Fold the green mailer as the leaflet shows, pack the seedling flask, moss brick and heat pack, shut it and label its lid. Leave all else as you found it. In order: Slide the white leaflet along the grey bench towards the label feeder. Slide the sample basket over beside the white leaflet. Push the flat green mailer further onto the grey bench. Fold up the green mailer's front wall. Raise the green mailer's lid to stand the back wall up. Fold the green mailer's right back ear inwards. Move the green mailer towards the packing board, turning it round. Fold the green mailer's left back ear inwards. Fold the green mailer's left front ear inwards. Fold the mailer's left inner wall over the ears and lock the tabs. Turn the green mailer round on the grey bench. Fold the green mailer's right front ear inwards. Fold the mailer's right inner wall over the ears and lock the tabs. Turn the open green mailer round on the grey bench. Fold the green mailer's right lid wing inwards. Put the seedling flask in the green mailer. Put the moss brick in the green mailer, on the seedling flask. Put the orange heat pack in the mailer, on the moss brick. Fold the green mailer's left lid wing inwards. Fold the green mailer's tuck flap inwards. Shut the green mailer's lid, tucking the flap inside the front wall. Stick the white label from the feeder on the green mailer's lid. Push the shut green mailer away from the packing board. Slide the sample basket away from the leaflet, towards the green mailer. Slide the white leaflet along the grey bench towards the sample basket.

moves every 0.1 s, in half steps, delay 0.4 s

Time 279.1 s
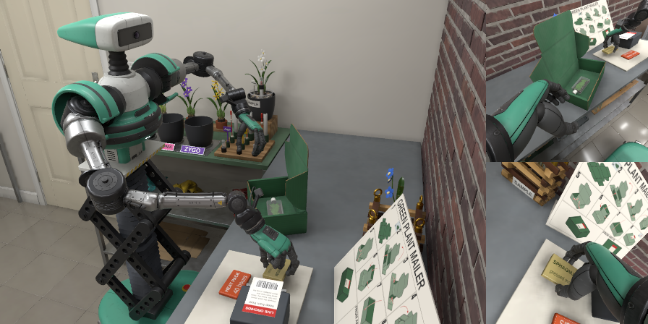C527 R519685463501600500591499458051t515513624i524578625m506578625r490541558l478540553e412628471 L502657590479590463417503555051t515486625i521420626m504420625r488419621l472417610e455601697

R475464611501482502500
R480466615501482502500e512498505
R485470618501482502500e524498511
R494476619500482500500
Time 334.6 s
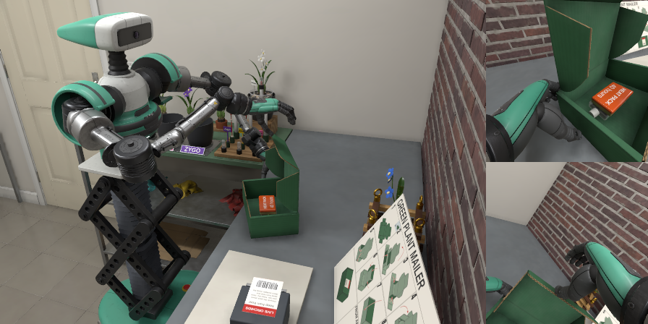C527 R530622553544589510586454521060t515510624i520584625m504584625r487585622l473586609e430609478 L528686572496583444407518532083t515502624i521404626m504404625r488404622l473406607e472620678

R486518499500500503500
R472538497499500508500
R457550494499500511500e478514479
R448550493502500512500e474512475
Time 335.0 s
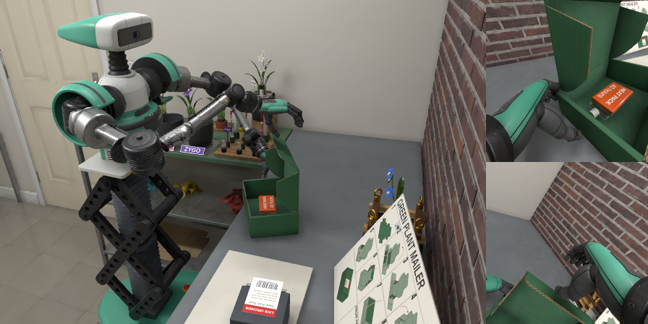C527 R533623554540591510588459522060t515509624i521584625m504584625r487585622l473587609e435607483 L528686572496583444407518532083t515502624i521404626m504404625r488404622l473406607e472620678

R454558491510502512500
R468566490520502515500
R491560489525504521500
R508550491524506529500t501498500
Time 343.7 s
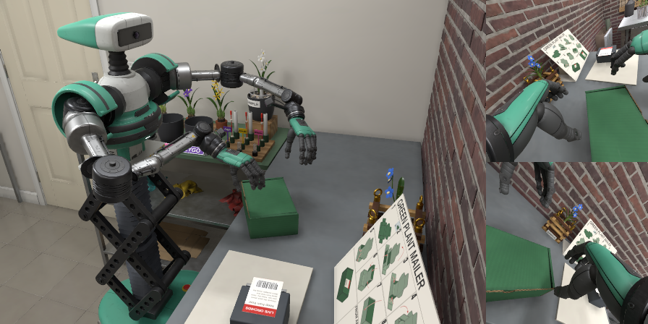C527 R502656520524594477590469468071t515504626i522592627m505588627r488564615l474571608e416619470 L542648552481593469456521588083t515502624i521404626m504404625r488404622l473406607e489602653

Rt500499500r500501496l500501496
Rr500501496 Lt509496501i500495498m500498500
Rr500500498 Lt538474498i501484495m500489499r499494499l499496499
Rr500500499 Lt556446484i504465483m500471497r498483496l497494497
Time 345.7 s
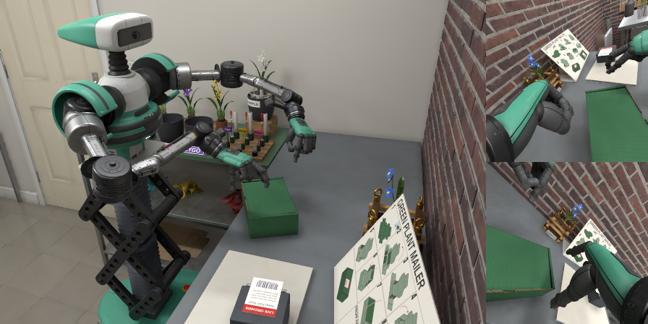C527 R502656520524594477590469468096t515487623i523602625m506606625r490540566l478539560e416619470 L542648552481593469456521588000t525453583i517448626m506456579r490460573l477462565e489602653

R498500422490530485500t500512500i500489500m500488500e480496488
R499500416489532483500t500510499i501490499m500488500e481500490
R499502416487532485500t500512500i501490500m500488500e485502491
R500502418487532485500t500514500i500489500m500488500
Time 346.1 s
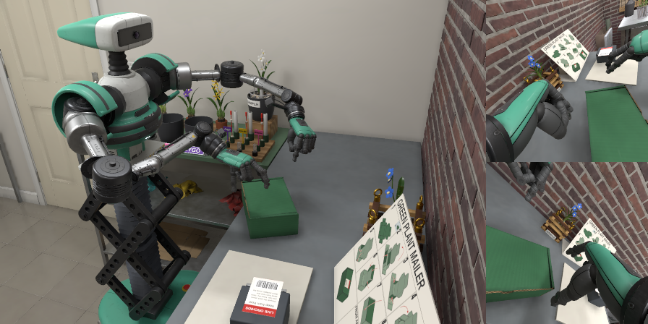C527 R502656518525594476588468466093t515494624i523601626m506603625r490540566l478539560e416619470 L542648552481593469456521588000t521456581i518452625m506457574r490460567l478461560e489602653

R500500418489532483500t500506500i500488500m501488500
R498502419489532483500t500503500i500495500m501495500
R500502418489532483500t500502500i500495500m500495500 L500498500
R500504418487532485500m500497500
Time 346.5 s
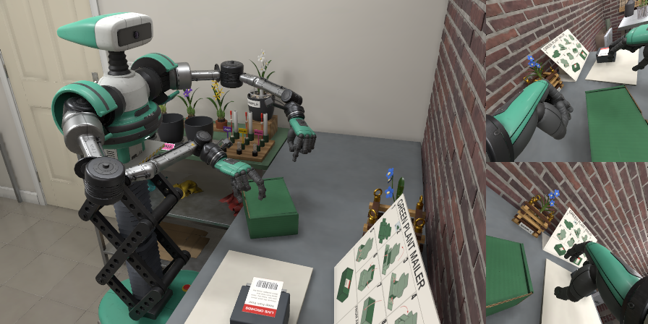C527 R502656501528589463575456451062t515509624i524586625m506587625r490540566l478539560e412619467 L542648552481593469456521588000t521456580i518452625m506457574r490459566l478461560e489602653

R500510418487532485500t500501500m500498500e503506503
R500518418489532483500t501511498i499493499m500494498r500500498l501500498e507506505
R501524416489532483500t500501500i500499500m500499500r500500499l501500500
R500532418489532483500i500501500r500500501
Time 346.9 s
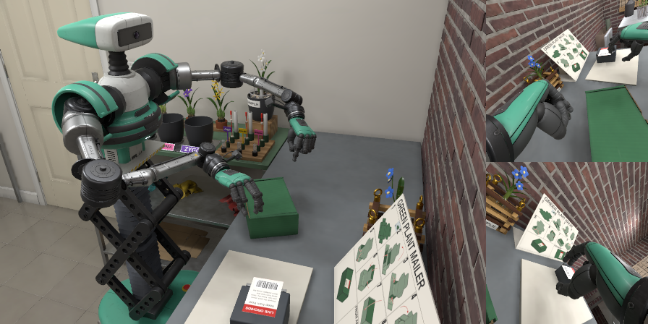C527 R502656484528582450557444440045t515517624i524576626m507577625r490540566l478539560e410620467 L542648552481593469456521588000t521456580i518452625m506457574r490459566l478461560e489602653

R502540423490530485500r500500501
R501550432490526488500
R504562451494516492500
R503570472e515524521
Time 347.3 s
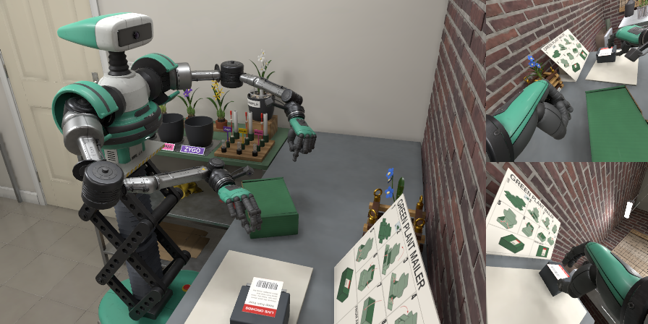C527 R502660467525575438536434434032t516524623i523571625m506572624r490540565l479539559e410622468 L542647552481593469456521588000t521456580i518452625m506457574r490459566l478461560e489602653

R501552489
R500522497500500500500
hold
hold
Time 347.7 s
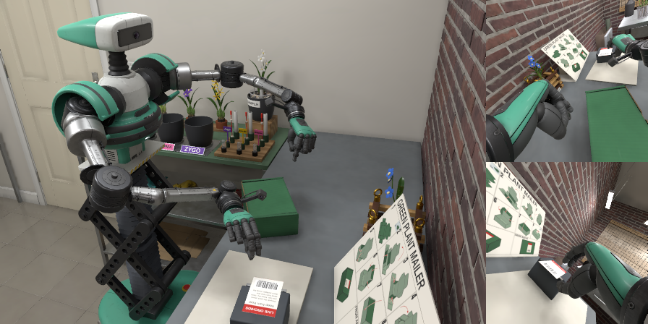C527 R502669453519568430518427434039t515520624i524574625m506573625r490540566l479539560e413628472 L542647552481593469456521588000t521456580i518452625m506457574r490459566l478461560e489602653

hold
R504502479
R510504458
R512502451
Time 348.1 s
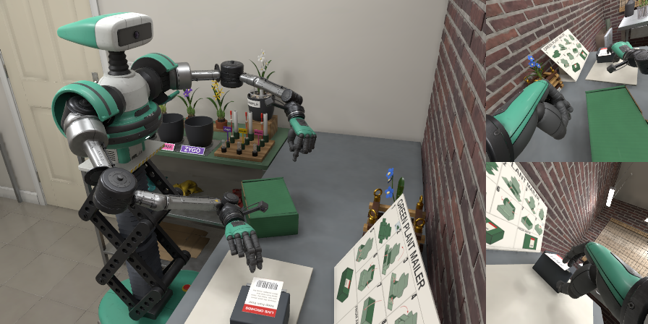C527 R502676451519568429517427434039t515520624i524574625m506573625r490540566l479539560e415630474 L542647552481593469456521588000t521456580i518452625m506457574r490459566l478461560e489602653

R510500458
R508498462
R508498465
R505498478
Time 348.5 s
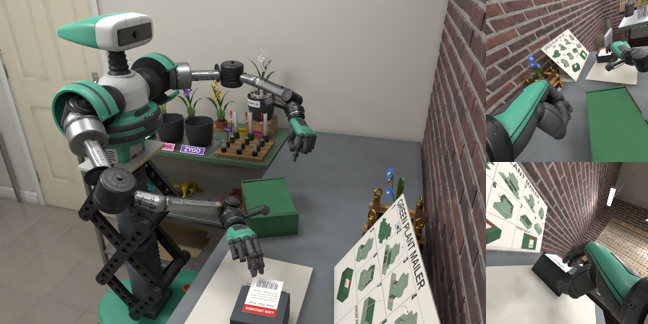C527 R504677446519568429517427434039t515520624i524574625m506573625r490540566l479539560e415629474 L542647552481593469456521588000t521456580i518452625m506457574r490459566l478461560e489602653

hold
hold
hold
Rt500503500i500497500m500497500
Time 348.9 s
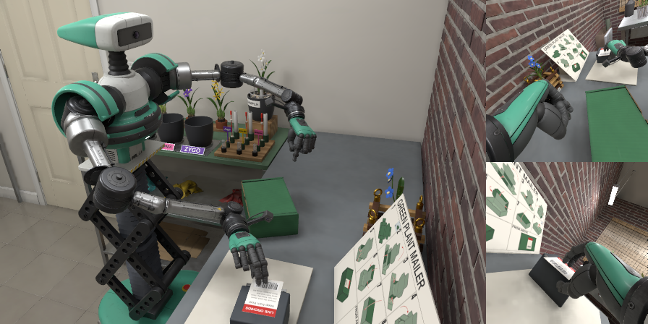C527 R505677438519568429517427434039t515520624i524574625m506573625r490540566l479539560e415629474 L542647552481593469456521588000t521456580i518452625m506457574r490459566l478461560e489602653

Rt500506500i500495500m500495500
Ri500495500m500495500
Rt500505500i500495500m500495500
Rt500504500i500495500m500495500
Rt500504500i500495500m500495500
Rt500504500i500495500m500495500
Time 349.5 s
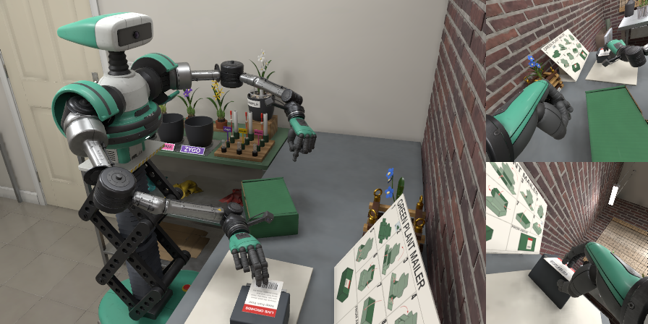C527 R506677438519568429517427434032t515523624i524570625m506570625r490540566l479539560e415629473 L542647552481593469456521588000t521456580i518452625m506457574r490459566l478461560e489602653

Rt500504500i500495500m500495500
Rt500504500i500495500m500495500
Rt500504500i500495500m500495500
Rt500504500i500495500m500495500
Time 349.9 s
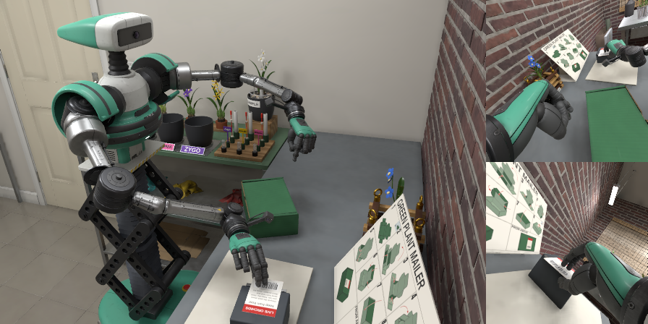C527 R506677438519568429517427434021t515528624i524564625m506564625r490540566l479539560e415629473 L542647552481593469456521588000t521456580i518452625m506457574r490459566l478461560e489602653

Rt500504500i500494500m500495500
Rt499500500i500494500m500499500
Rt500506498i499497498m499496497r500500499l500500499
R502502499t500507498i499497498m499495497r500500498l500500498
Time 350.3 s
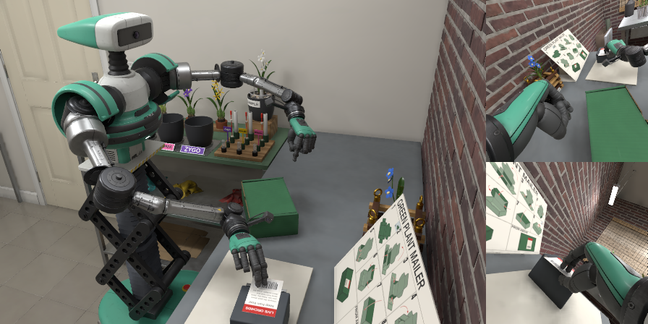C527 R506677438519568429517427434010t515533624i524558626m506558625r490540566l479539560e415629473 L542647552481593469456521588000t521456580i518452625m506457574r490459566l478461560e489602653

Ri499498498r500500497l500500497
Rt501505499r500500497
Rt501503499i499496498l500500498
Rt501503499r500501498
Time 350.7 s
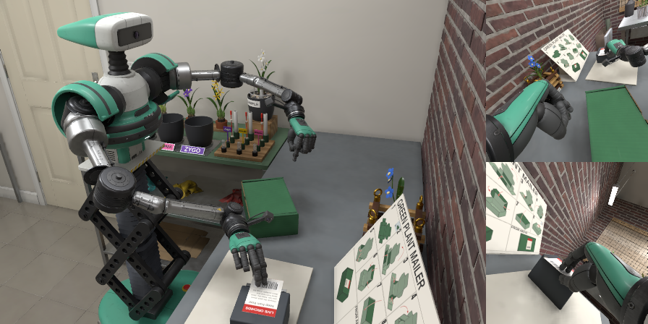C527 R506676438519568429517427434006t515535624i524555626m506557625r490540566l479539559e415629473 L542647552481593469456521588000t521456580i518452625m506457574r490459566l478461560e489602653

Rt502504499i499495499m500495498l500501498
R500494500t502505499i499495499r500501498
R500480497t502506498i499495498m500494497r500501498l500501498
R498464494t501507498i499493498m500493497r500501498
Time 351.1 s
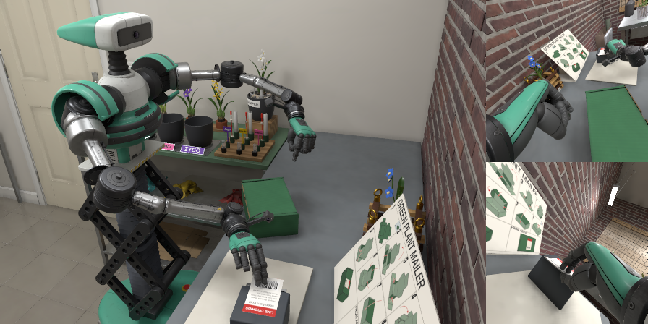C527 R506676438519568429517427434003t515538623i524555625m506556625r490540562l479540556e415629473 L542647552481593469456521588000t521456580i518452625m506457574r490459566l478461560e489602653

R498450491t502509497i499494498r500501498l500500498
R496444488t501510497r499501498e489472480
R494442487t501511496i499494497m499496498e489470480
R495442484t501511496m499495498r500501498l500501499e486472480
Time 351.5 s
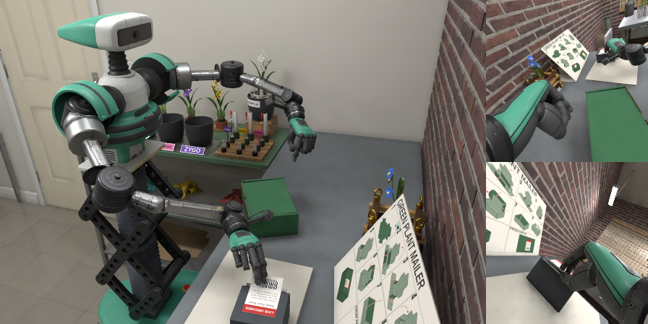C527 R506674438519568429517427434000t515539623i523553624m506553624r490541560l478541554e414628473 L542648552481593469456521588000t521456580i518452625m506457574r490459566l478461560e489602653

R495442481i498493498e486476483
R495434484t501506498i499496499m500497499r500501498l500501499e483474483
R496414488e483468483
R496424493e489472486
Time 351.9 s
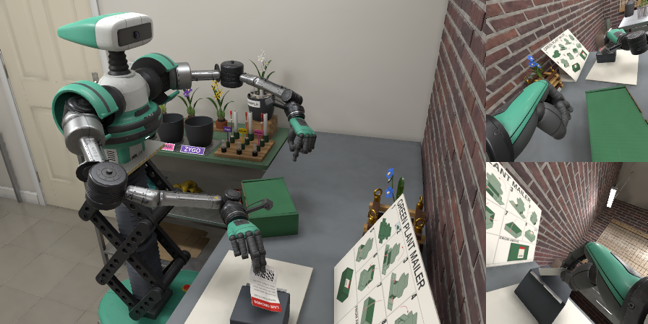C527 R505663435519568429517427434000t515541623i523552624m506552624r490542558l478541553e412623469 L542647552481593469456521588000t521456580i518452625m506457574r490459566l478461560e489602653

R497458497
R499490498
hold
hold
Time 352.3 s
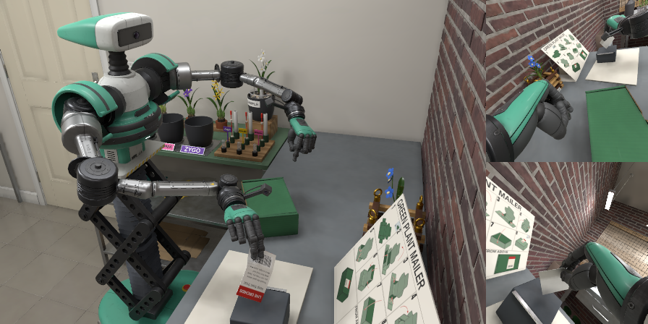C527 R504648432519568430517427434000t515540623i523551625m506552624r490543556l478542551e409617465 L542647552481593469456521588000t521456580i518452625m506457574r490459566l478461560e489602653

hold
hold
R502496537503488495500 L501510466500502500500e506500469
R506492570510474490500 L505518437e512504439
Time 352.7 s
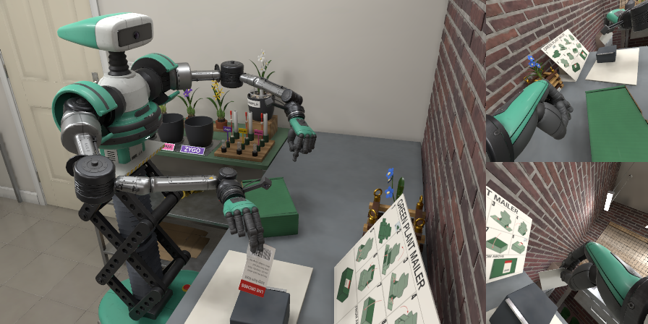C527 R504645432519568430517427434000t515540623i524551625m506552624r490543556l478542551e408615464 L542647552481593469456521588000t521456580i518452625m506457574r490459566l478461560e489602653

R507490587511466488500 L503514443
R506492586511464488500t501509497i498494498m500496499 L501506476
R505492589511464488500t501511496i498494497
R507490590514464489500t501512496i498493497m499495498
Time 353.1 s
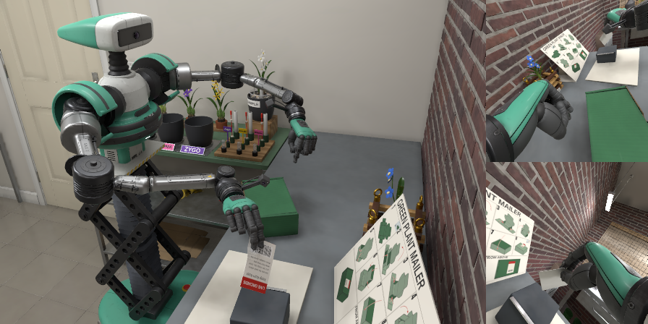C527 R504645437524569432519428434000t515540623i524551625m506552624r490543556l478542551e407615464 L542649548481593469457521588000t521456580i518452625m506457574r490459566l478461560e489602651

R508490589514466489500e481494492
R508492586512466490500t501511496e485494494
R508494586511464488500t501507497i499495498m500497498l501500499e487498497
R508498586513464487500t501507498e485502497
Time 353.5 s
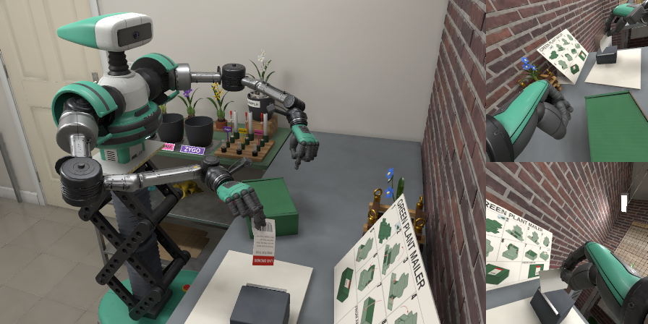C527 R506644452543571444528430434000t515540623i523551625m507551624r490543556l478542551e401615462 L543650543481593469457520588000t521456580i518452625m506457574r490459566l478461560e490603644

R508502586513464487500t501508497i499494498e492502499
R508506586512466490500i499495498m500497499
R508512586512466490500
R511516586512464490500
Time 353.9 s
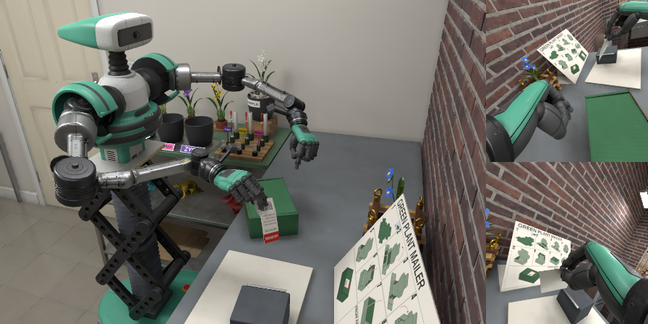C527 R509642473562571465540434437000t515540623i523551625m506551624r490543556l478542551e397614461 L543650543481593469457521588000t521456580i518452625m506457574r490459566l478461560e490603644

R510520585511464488500i499495498
R510522585513464487500
R508524586513466487500t501510497i499494498m499495498e509518508
R510524585511466488500t500509497i499495498m500496498
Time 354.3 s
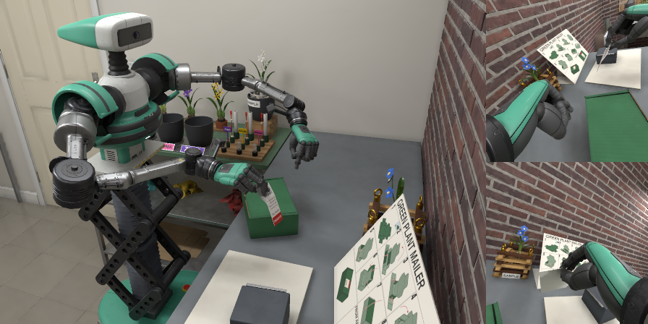C527 R511643492573567487550436442000t515540623i523551625m506551625r490543556l478542550e396616461 L543650543481593469457521588000t521456580i518452625m506457574r490459566l478461560e490603644

R511524586511464488500t500508497m500497498
R511528584512464490500t501508497i498495498
R513526585512464490500t501510497i498494498m499496498e522530518
R511524579512468490500t501511496i498493497m499495498e524528519
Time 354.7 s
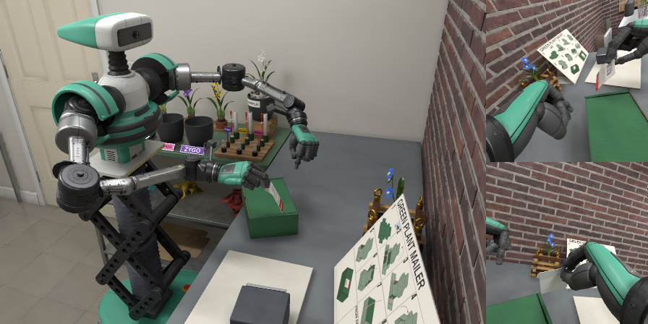C527 R513647507578562508556436448000t515540623i524551625m506551625r490543556l478542550e397620462 L543650543481593469457521588000t521456580i518452625m506457574r490459566l478461560e490603644

R506514552508480494500t502512496
R501504520503492497500t502512495i498492496m500493497
Rt501507498i498495498m500496498
R500500497
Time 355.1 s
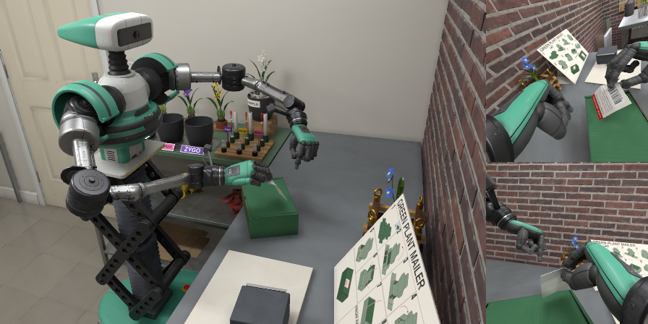C527 R516653528577553536564435459000t515541623i524551625m506551624r490543556l478542550e401626466 L543650543481593469457521588000t521456580i518452625m506457574r490459566l478461560e490603644

hold
Rt502508497
hold
hold
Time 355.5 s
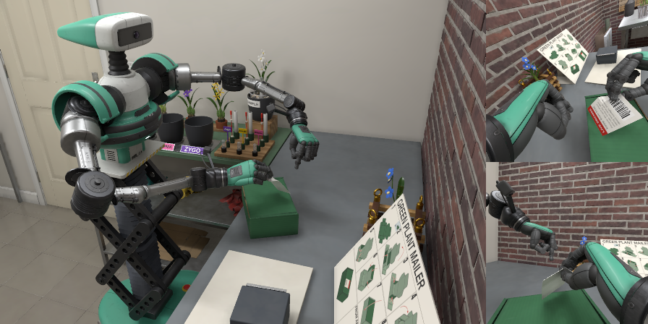C527 R516654533576550542565434462000t515541623i524550624m506551625r490543556l478542550e403628467 L543650543481593469457521588000t521456580i518452625m506457574r490459566l478461560e490603644

L501498502
hold
hold
hold
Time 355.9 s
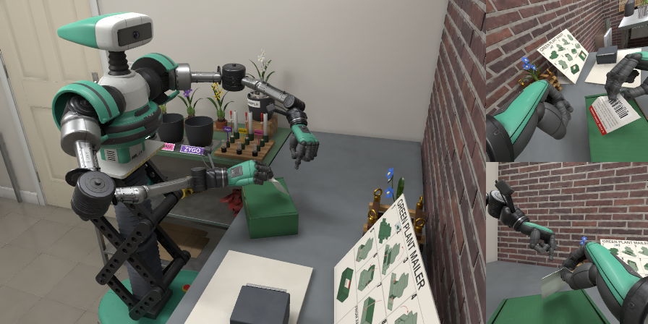C527 R517654533576550542565434462000t514541623i523551625m506551625r490543556l478542550e403628467 L543650543481593469457521588000t521456580i518452625m506457574r490459566l478461560e490603644

R503500503508512501500 L491528495
R504502505515526503500 L483552488
R506504508519534505500i499493497 L484548490
R508504506519534505500
R508508506519532505500
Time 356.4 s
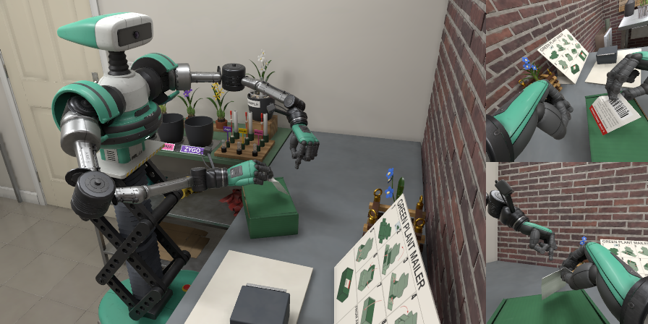C527 R517654533576550541565434461000t514541623i523551625m506551625r490543556l478542550e403628467 L543650543481593469457521588000t521456580i518452625m506457574r490459566l478461560e490603644

R504516505517528505500i498495498e527528533
R497526503510518502500e515520521
R487534497e498514510
R479540494500502500500e486512501
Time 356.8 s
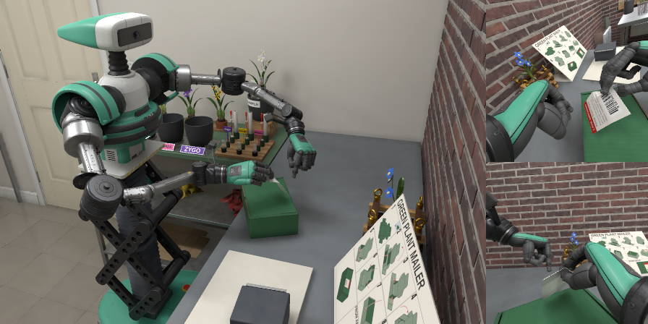C527 R518654533582548532557442442000t515541623i524550625m506551625r490543556l478542550e407634472 L541658541481593469457520588000t521456580i518452625m506457574r490459566l478461560e490607643

R474540493
R475540495
R479536496
R487524497
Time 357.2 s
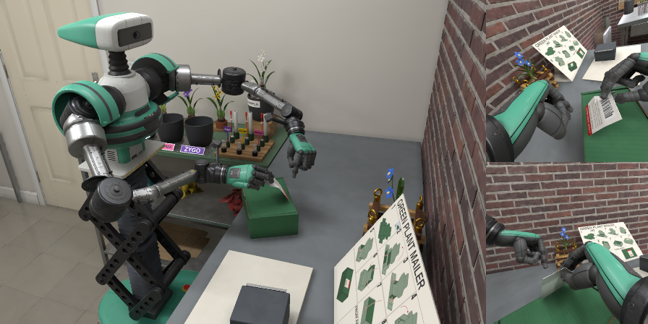C527 R518659534585548524549448430000t515541623i523551625m506551625r490543556l478542550e410638476 L541658542481593469457521588000t521456580i518452625m506457574r490459566l478461560e490607643

R494510499
hold
hold
hold
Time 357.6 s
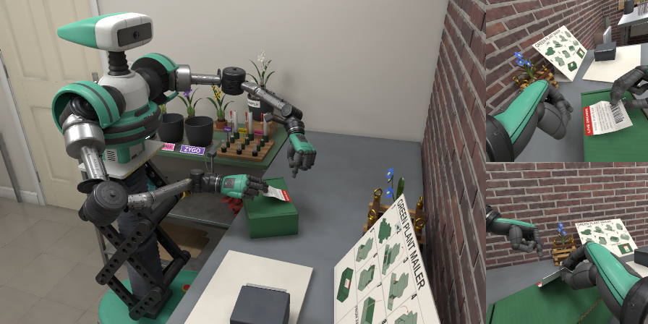C527 R513667532585548524549448430000t515541623i523551625m506551625r490543556l478542550e406641476 L541657541481593469457521588000t521456580i518452625m506457574r490459566l478461560e490607643

R494496499
R487494497
R483494498
R483496498
